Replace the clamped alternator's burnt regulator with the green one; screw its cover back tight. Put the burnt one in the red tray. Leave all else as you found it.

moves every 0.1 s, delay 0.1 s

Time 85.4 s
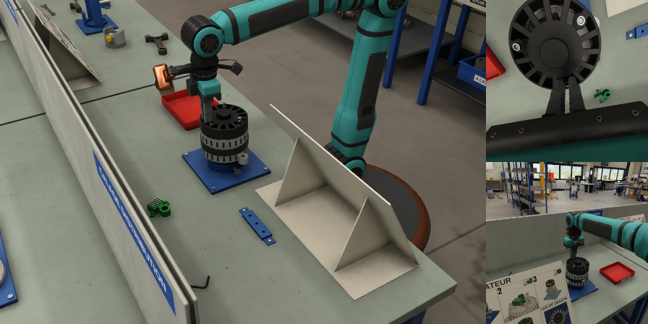C538 R473679529500600500549500413008

R502499501500434500500
R502499501500434499500
R501499502500434499500
R501499502500433499500
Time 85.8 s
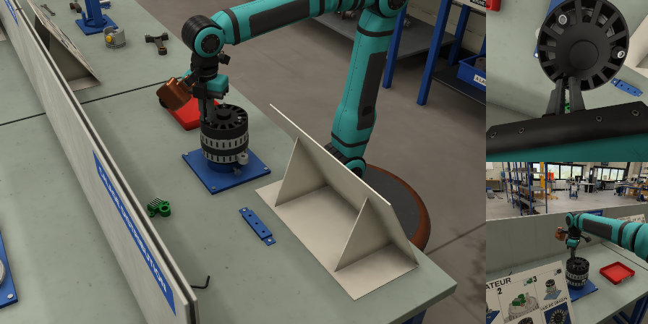C538 R473679529499600500597501474008

R501499502500433499500
R501499502500433500500
R501499502500434500500
R501499502500434500500
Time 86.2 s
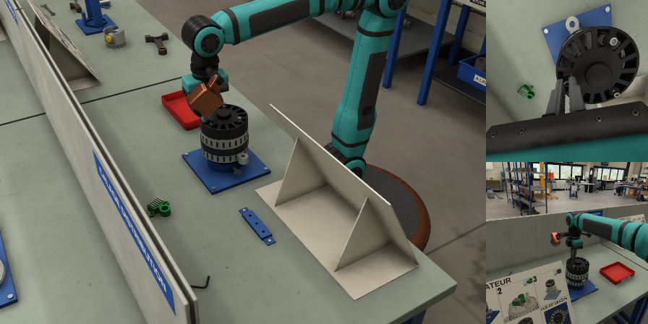C538 R473679529500600500585501552008

R501499502500434499500
R501499501501433500500
R501499501501435500500
R500499501501451500500
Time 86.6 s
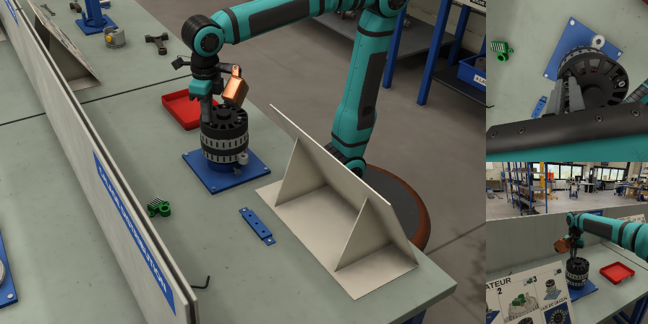C538 R473679529500600499522501598008

hold
R500499501500491500500
hold
hold
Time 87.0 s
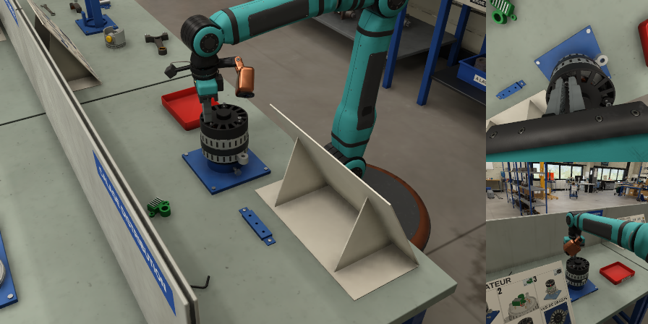C538 R473679529501600500479500598008

R500499501500523500510
R500499501500546500509
R501499501501563500500
R501498500501566500500
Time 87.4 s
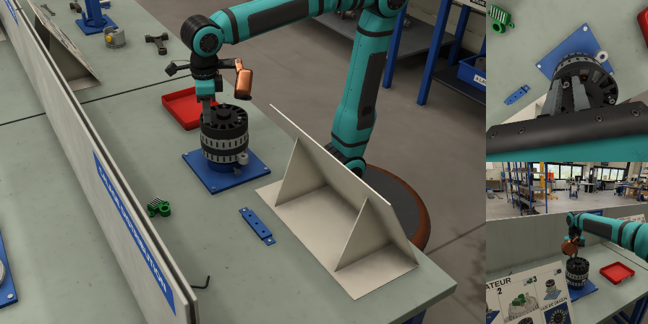C538 R473679529501600500500500600017

R501498500500566501500
R501499500500567501500
R501499501500567501500
R501499501500567500500
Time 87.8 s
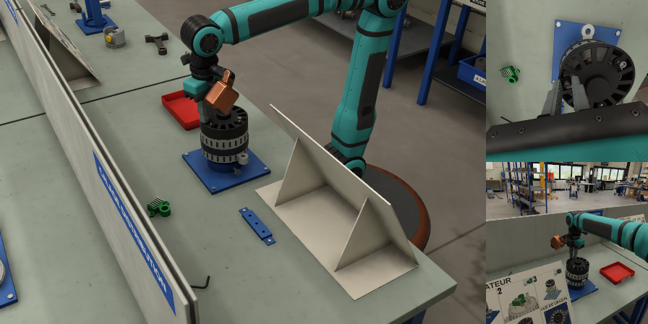C538 R473679529500600500572500570017

R501499501500566500500
R501499500500566501500
R501499500500566501500
R501499500500567501500
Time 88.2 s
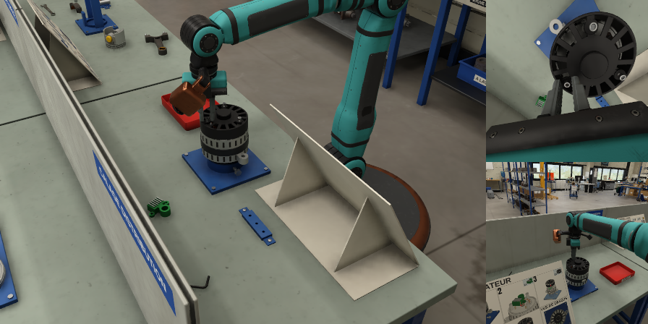C538 R473679529501600500600499497017

R501499501500567500500
R501499501500567500500
R501499501500566500500
R501499500500566501500
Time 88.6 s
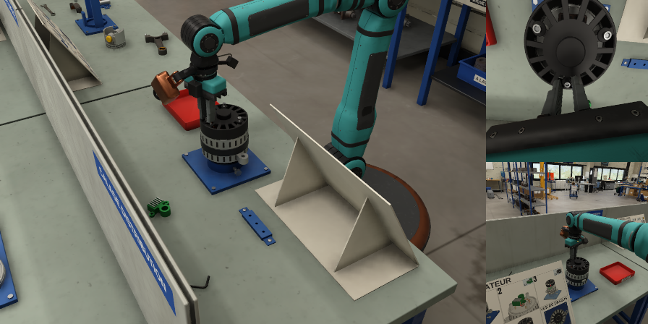C538 R473679529500600500566500425017

R501498500501566501500
R501498500501567500500
R501499500501567500500
R501499501500567500500
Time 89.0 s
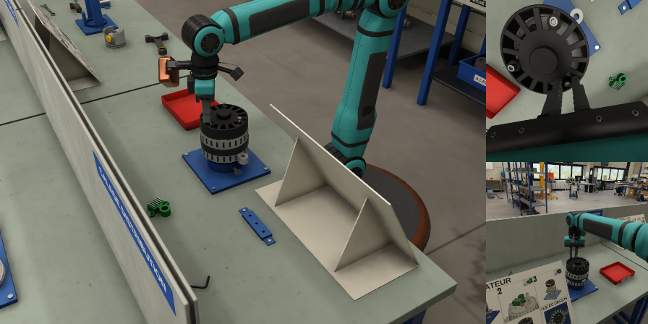C538 R473679529500600500492500400017

R501499501500566500500
R501499501500566500500
R501499500500566500500
R501499500500567500500
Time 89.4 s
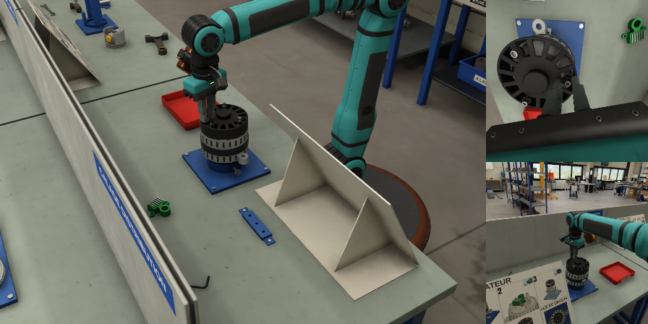C538 R473679529500600500423500436017

R501499500500567499500
R501499500500567499500
R500499500500566499500
R501499501500566500500
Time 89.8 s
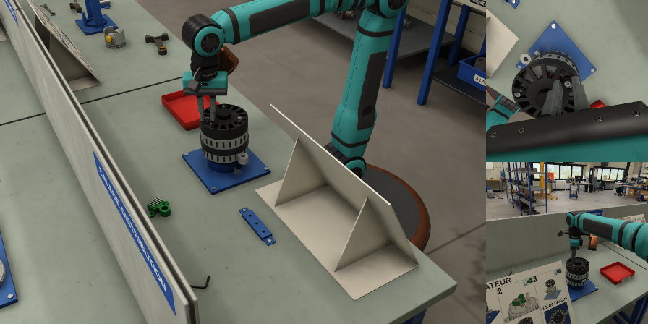C538 R473679529500600500401500512017

R501499501500556500500
R501499501500535500500
R501499500500505500483
R501499500500472500500
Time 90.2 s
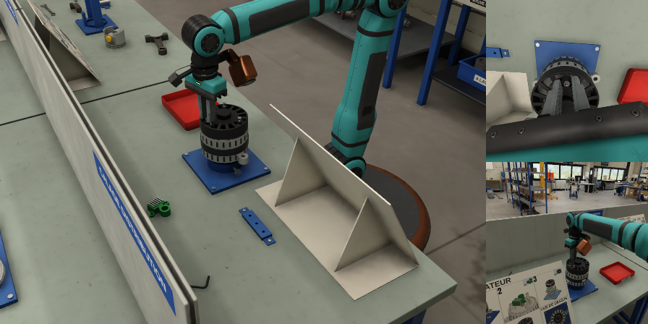C538 R473679529500600500430500572017

R501499501500449500500
R501499501500437500500
R501499501500434500500
R501499500500433500500
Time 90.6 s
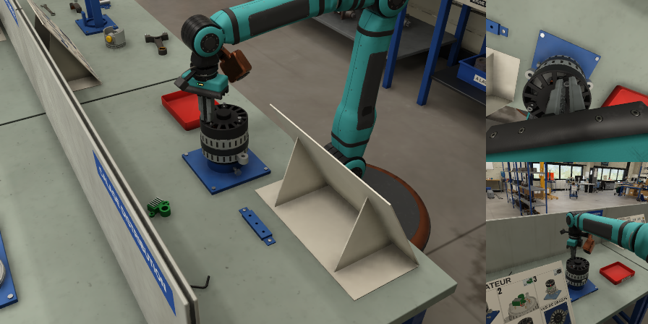C538 R473679529500600500406500533009

R501499500500433500500
R501499500500433500500
R501499500500434500500
R501499501500434500500
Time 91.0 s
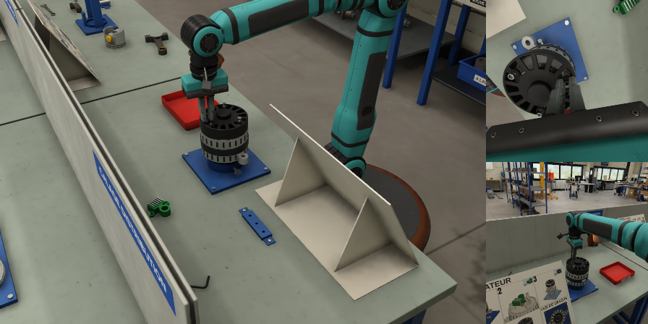C538 R473679529500600500411500455009

R501499501500434500500
R501499501499433500500
R502499501499433500500
R502499501499433500500
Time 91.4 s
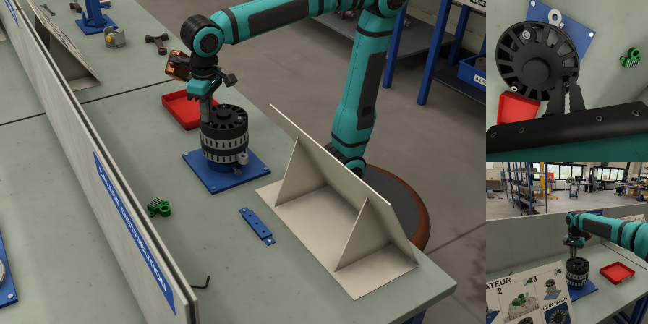C538 R473679529500600501471501404009

R502499501500434501500
R502499501500434500500
R502499501500434500500
R502499501500433499500
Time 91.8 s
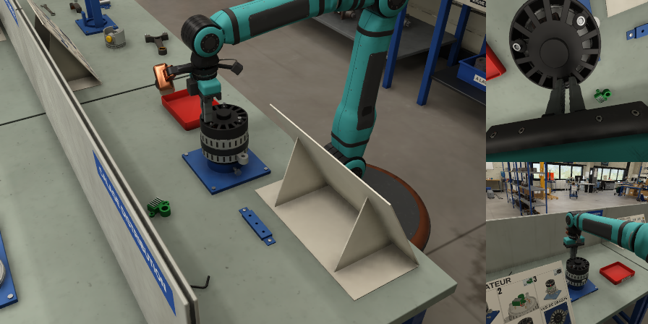C538 R473679529499600500548501413009

R501499501499433499500
R501499501499433499500
R501499502500434500500
R501499502500434500500
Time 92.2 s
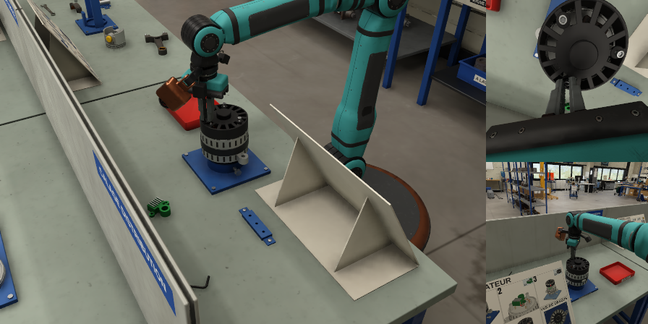C538 R473679529500600500597500475009

R501499502500434500500
R501499501500433499500
R501499501500433500500
R501499501500433500500
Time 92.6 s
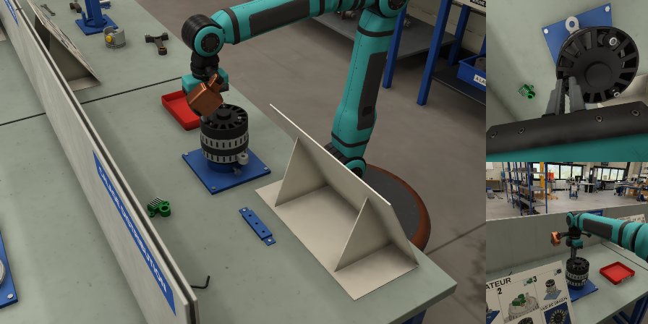C538 R473679529500600500585501552009

R501499501500434500500
R501499501501434500500
R501499501501435500500
R501499501501451500500
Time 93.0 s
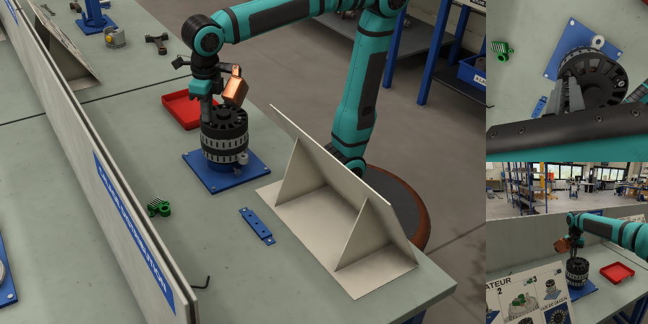C538 R473679529500600499522501598009

R501499501500473500500
hold
hold
hold
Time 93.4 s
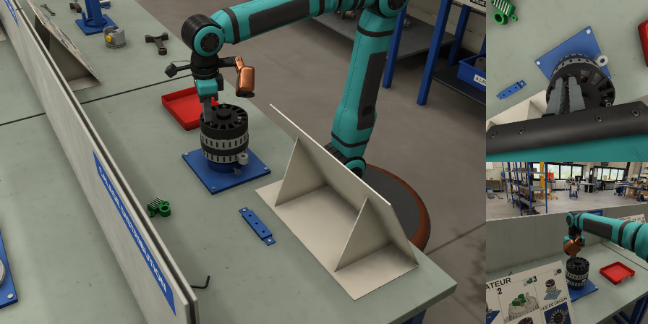C538 R473679529500600500479500598009

R501499501500522500510
R501499501500545500508
R501499501500562500500
R500499501500566500500
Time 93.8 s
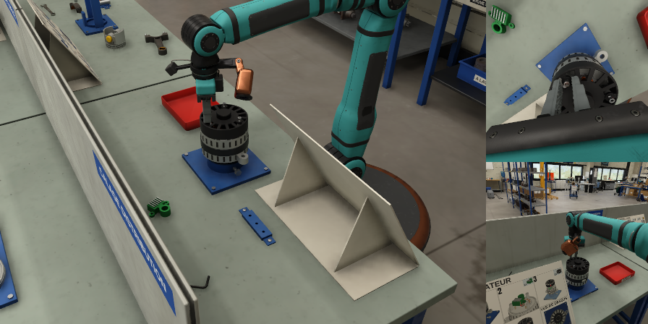C538 R473679529500600500500500600017

R500499500500566500500
R501499500500566500500
R501499500500566500500
R501498501500567500500
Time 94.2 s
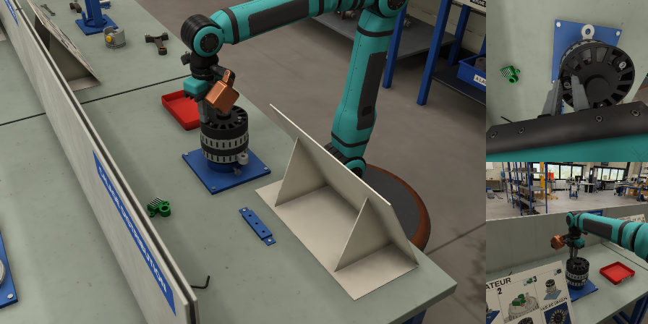C538 R473679529500600500571500570017

R501498501500567500500
R501499501500567501500
R501499500500566501500
R501499500500566501500
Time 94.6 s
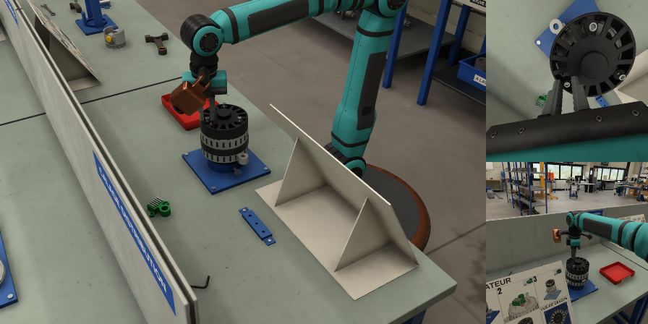C538 R473679529501600500600499497017

R501499500500566500500
R501499501500566500500
R501499501500566500500
R501499500501566500500
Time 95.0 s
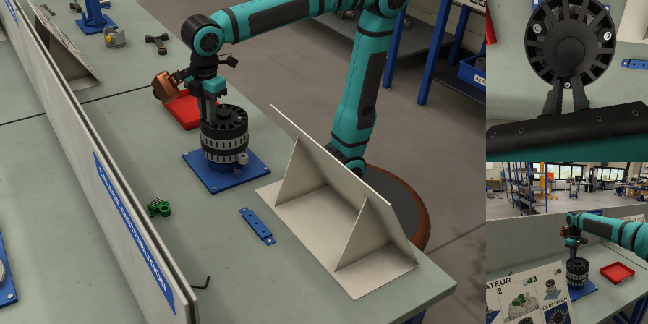C538 R473679529500600500567500426017

R501499500501566500500
R501499500501566500500
R501499501500567501500
R501499501500567500500
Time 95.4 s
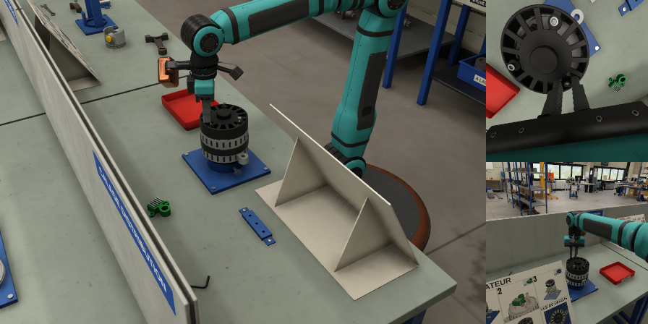C538 R473679529500600500494500400017

R501499500500566500500
R501499500501566500500
R501499500501566500500
R501499501501566500500
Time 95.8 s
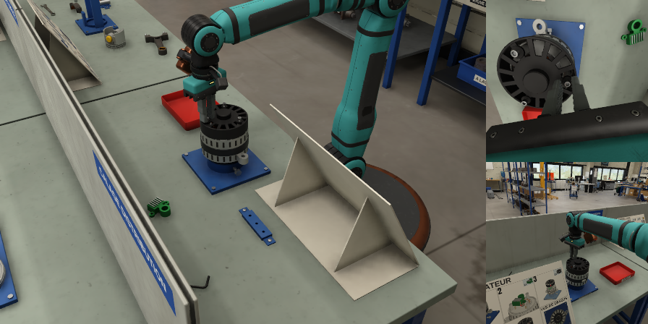C538 R473679529500600500424500435017

R500499501500566500500
R500499500500566500500
R501499500500553500500
R501499500500531499483
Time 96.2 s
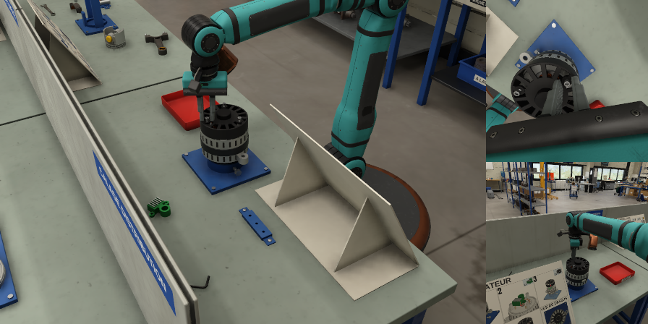C538 R473679529500600500400500510017

R501499501500498499500
R501499501499467499500
R501498501499445500500
R501498501499435500500
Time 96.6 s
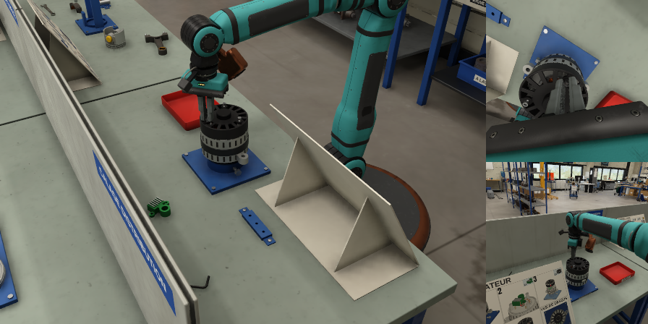C538 R473679529500600500403500522009

R501498501500433501500
R501498501500433501500
R501498501500434501500
R501498501500434501500
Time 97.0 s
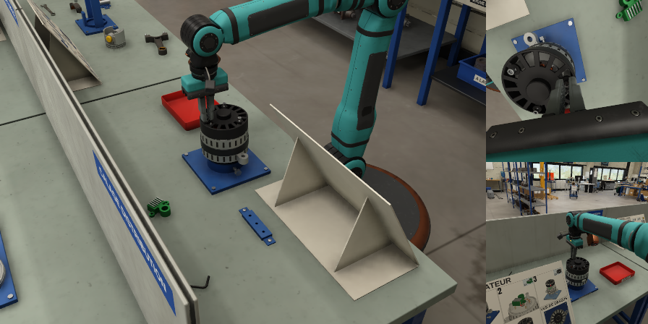C538 R473679529500600500415500447009

R501498501500434501500
R501498501500433500500
R501498501500433500500
R501498501500433500500
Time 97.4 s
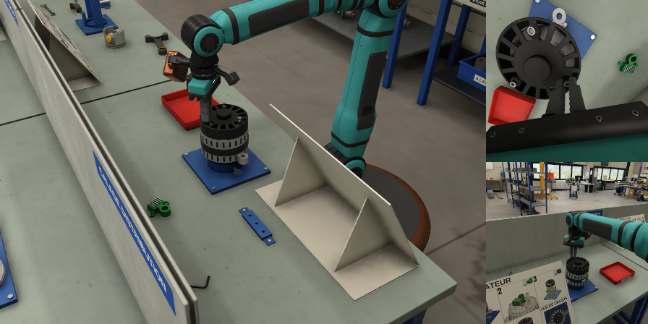C538 R473679529500600500479500402009

R502498501499434500500
R502498501499434500500
R501498501499434500500
R501498501500433500500
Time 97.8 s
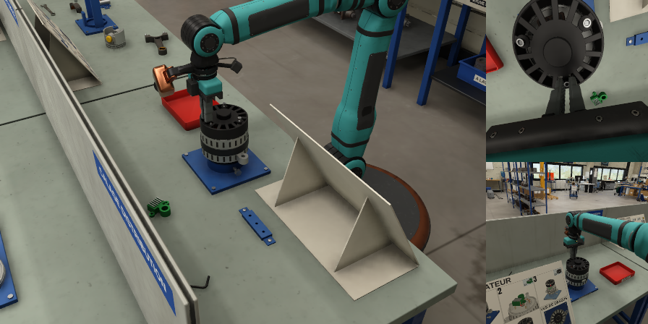C538 R473679529500600500556500417009

R501498501500433500500
R501498501500433500500
R501498501500434500500
R501498501500434500500
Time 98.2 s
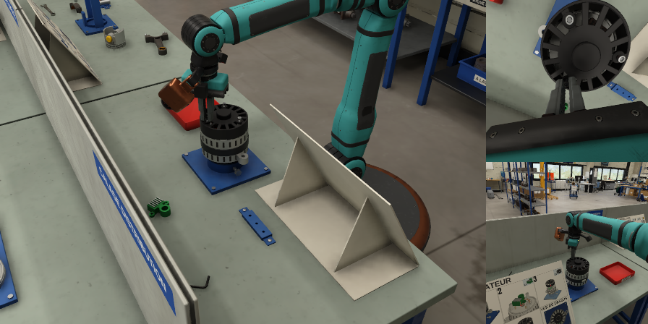C538 R473679529500600500599501483009

R501498501500434499500
R501498501500434499500
R501497501500434499500
R501496501500434500500
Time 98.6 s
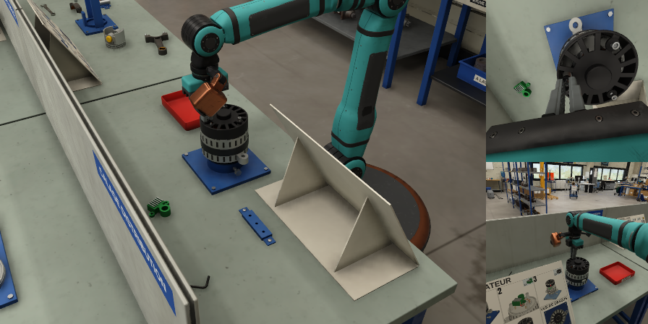C538 R473679529500600500581500559009

R501496501500434500500
R501497501500433500500
R501499501500440500500
R500499501500460500500
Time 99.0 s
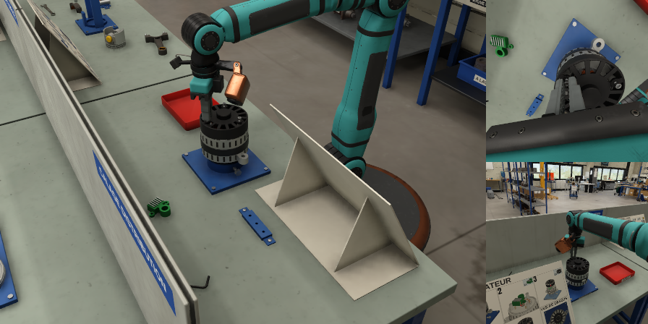C538 R473678529500600500514500599009

hold
hold
R501499500
hold
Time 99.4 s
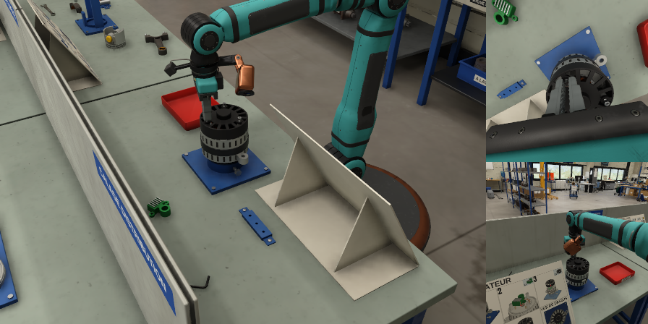C538 R473678529500600500479500598009

hold
R501499501500500500510
hold
hold
hold
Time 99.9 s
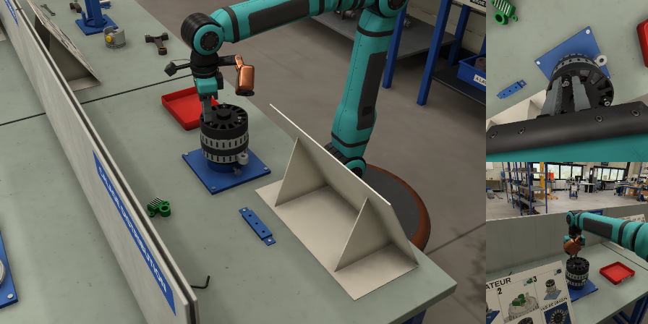C538 R473678529500600500479500598019

hold
R502493500500502500500
R503485501500506500509
R506483503500519500500
R509486506500535500516
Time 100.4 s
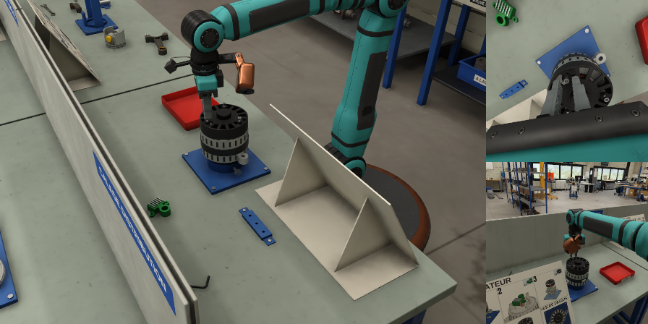C538 R474675529500600500483500599019

R512492507500547500500
R513496507500551500517
R511498506500543500500
R509499505500532500505
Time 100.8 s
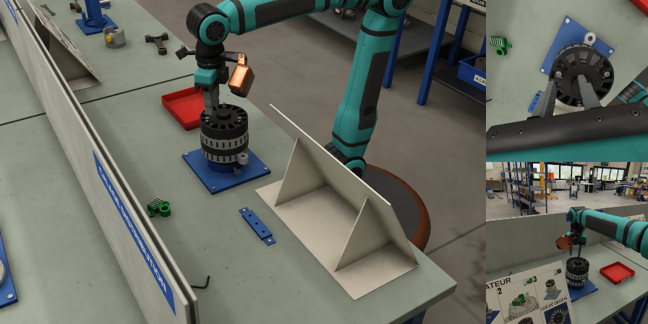C538 R477673532500600500536500593037

R508499505500527500500
R508500505500530500507
R510501506500538500500
R512502506500546500505
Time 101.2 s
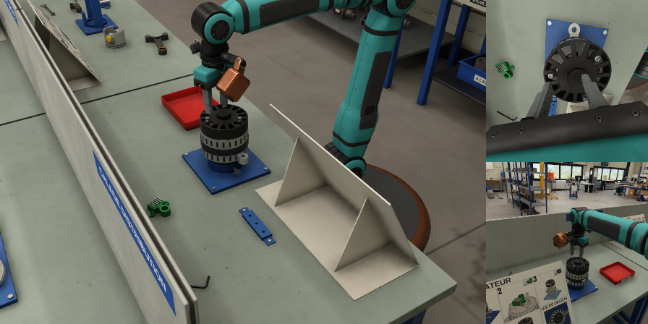C538 R480673533500600500567500574049

R512506506500546500500
R511511506500542500500
R508515505500529500500
R505517503
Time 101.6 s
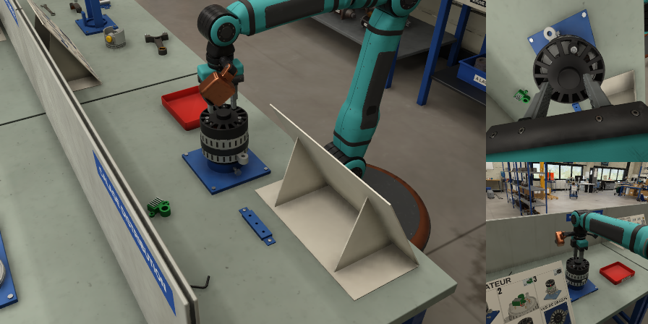C538 R483676535500600500595500530054

R502513501500505501500
R501507500500501501460
R501501500500500500460
R501499500500499500460
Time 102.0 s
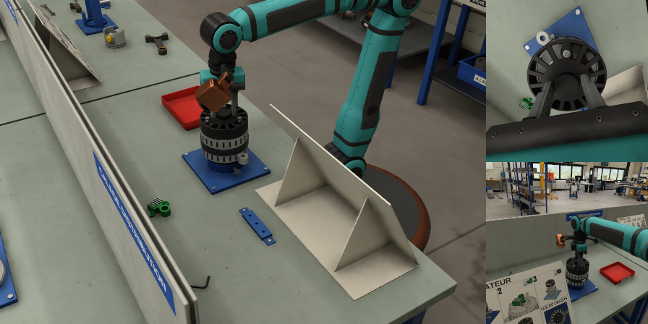C538 R484680535500600500598500521039

R501499500500499500490
R501499501500500500490
R501496501500500500490
R501492501
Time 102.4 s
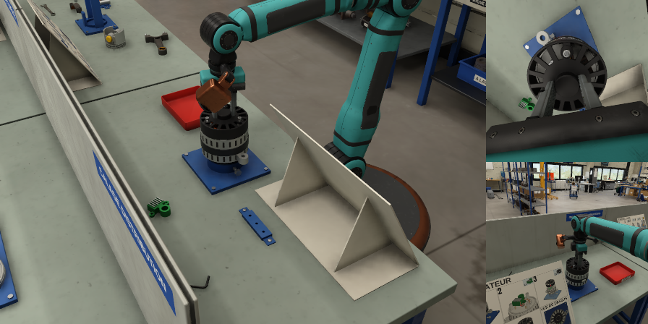C538 R484680535500600500598500522039

R501492500
R501494500
hold
hold
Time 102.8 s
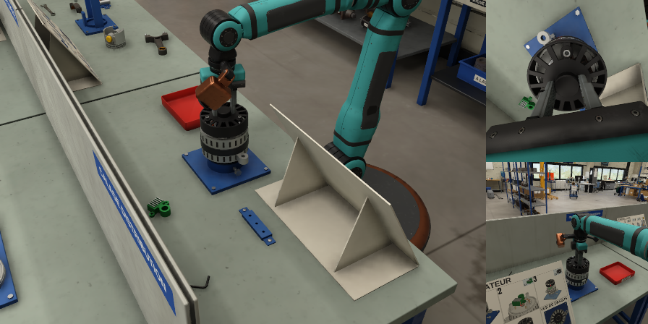C538 R484678535500600500598500522039

hold
R501486500
R500473500
R493460500
R486457499
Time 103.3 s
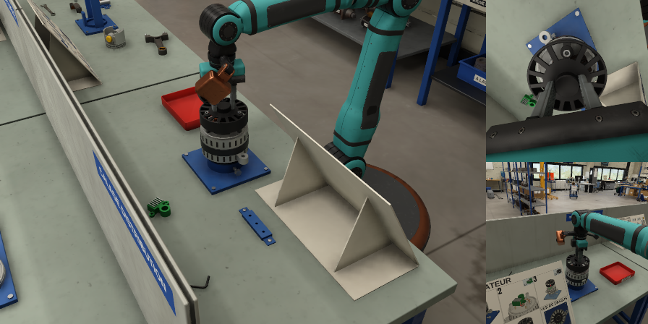C538 R484673535500600500598500522039

R479465498
R478476498
R479486499
R478491499
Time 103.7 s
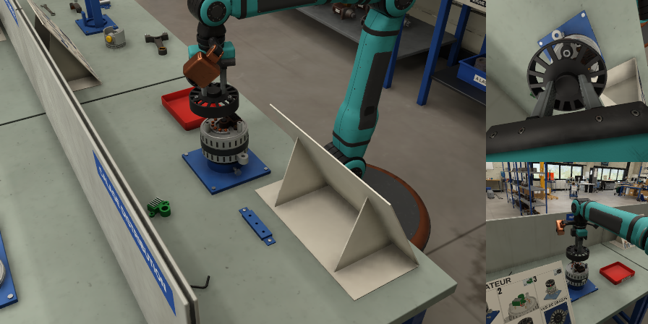C538 R477662535500600500598500522039

R468492497
R457493496
R455494496
R462496497
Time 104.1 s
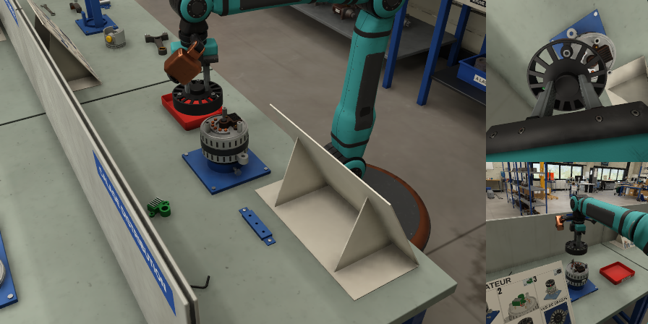C538 R465660533500600500598500522039

R474498498
R478501498
R472512498
R463526497
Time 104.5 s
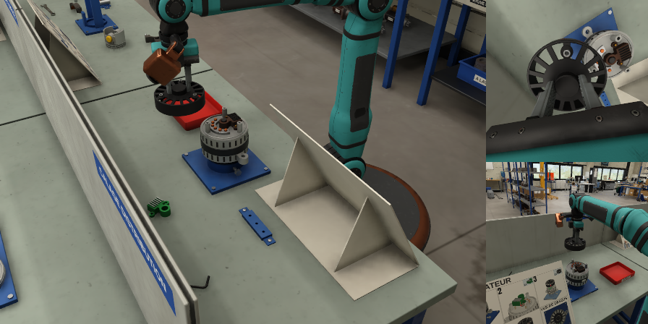C538 R455660533500600500598500522039

R459546496
R461559496
R468568497
R473569498
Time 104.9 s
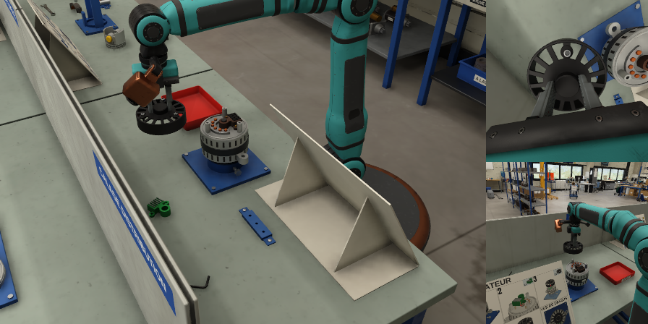C538 R441676531501600500598499522039

R478565499
R481558499
R486549499
R491541499
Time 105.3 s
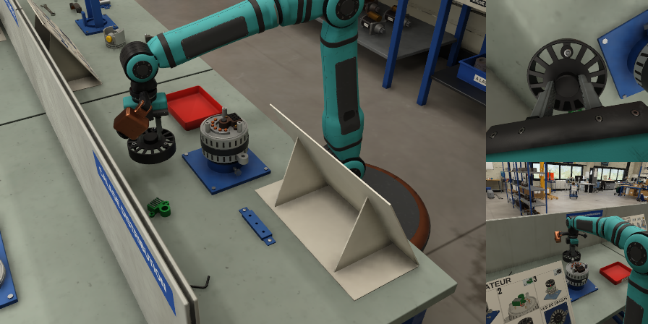C538 R433699530501600500598499522039

R495531500
R498524500
R500519500
R501517500
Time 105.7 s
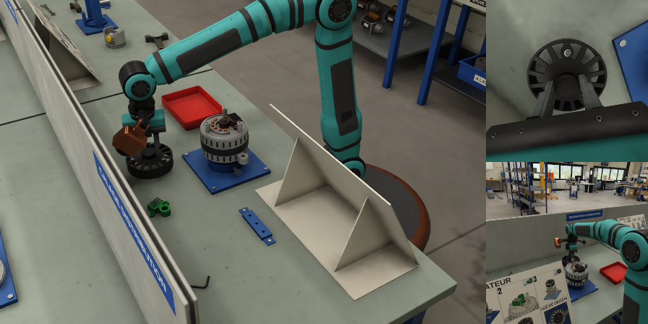C538 R430710530500600500598500522039

R501511500
hold
hold
hold
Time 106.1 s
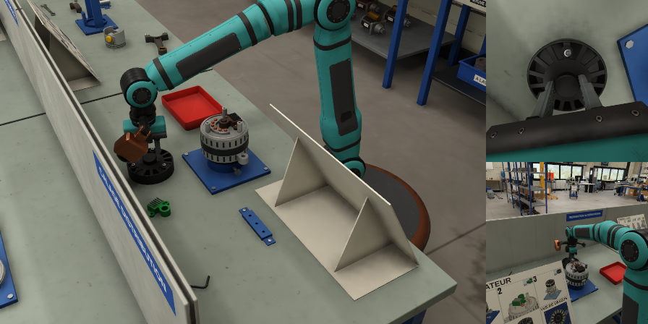C538 R430714530500600500598500522039

R500499501500500500515
hold
hold
R501499500
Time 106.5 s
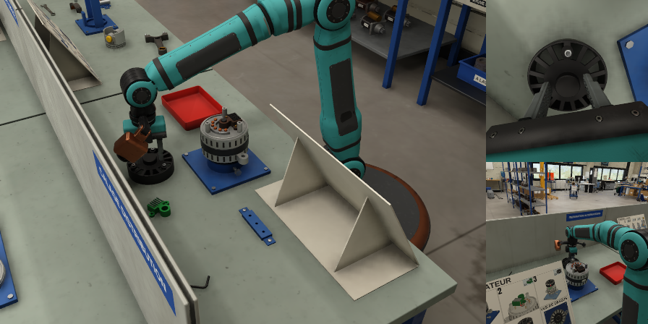C538 R430714530500600500598500522054

R501493500
R501482500
R505469501500503500500
R513458502500507500500
R522452504500513500497
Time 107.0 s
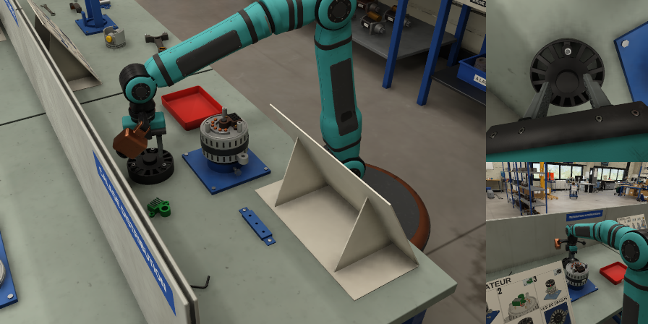C538 R431710530500600500598500521054

R530449505500517500500
R529456505500517500500
R524467504500513500500
R517477503500510500500
